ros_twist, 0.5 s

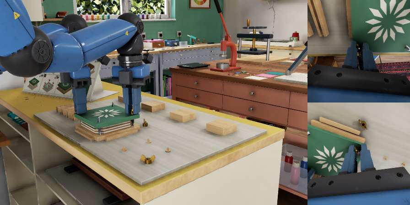R 561 -56 923, 1 0 -100, 51 -86 0, 14. L 454 53 922, 0 0 -100, -19 -98 0, 14. Base. Camera 78 -758 1163, 60 76 -25, 78 -63 -2

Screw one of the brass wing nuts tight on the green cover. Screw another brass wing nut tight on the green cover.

right_twist: {linear: {x: 0.000, y: 0.000, z: 0.000}, angular: {x: 0.00, y: 0.00, z: 0.00}}
right_gripper: {position: 0.040}
left_twist: {linear: {x: 0.000, y: 0.000, z: 0.000}, angular: {x: 0.00, y: 0.00, z: 0.00}}
left_gripper: {position: 0.040}
cmd_vel: {linear: {x: 0.000, y: 0.000}, angular: {z: 0.000}}
